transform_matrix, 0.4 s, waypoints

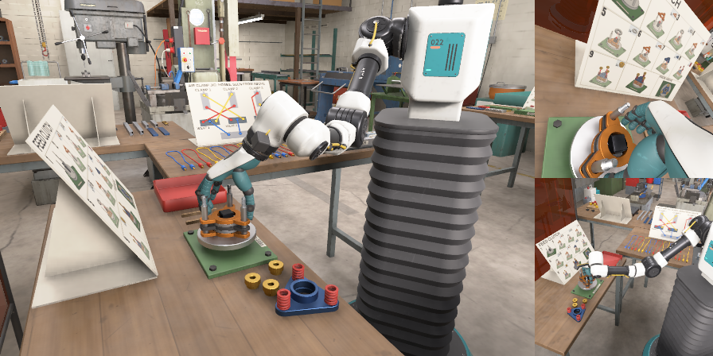R 595 -369 78, 0 0 -100, 23 -97 0, 75, tips 15 2 124, 21 91 126, 4 92 125, -12 92 122, -27 93 108. Base. Camera 1155 -40 373, -87 -37 -33, -40 92 1
matrix: 0.973 0.229 0.000 0.595 0.229 -0.973 0.000 -0.369 0.000 0.000 -1.000 0.078; gripper: 0.075; thumb: 0.015 0.002 0.124; index: 0.021 0.091 0.126; middle: 0.004 0.092 0.125; ring: -0.012 0.092 0.122; little: -0.027 0.093 0.108
base: 0.000 0.000 0.000

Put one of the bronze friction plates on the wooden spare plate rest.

matrix: 0.973 0.230 0.000 0.595 0.230 -0.973 0.000 -0.369 0.000 0.000 -1.000 0.078; gripper: 0.052; thumb: 0.015 0.014 0.124; index: 0.021 0.081 0.126; middle: 0.004 0.080 0.125; ring: -0.012 0.081 0.122; little: -0.027 0.081 0.109
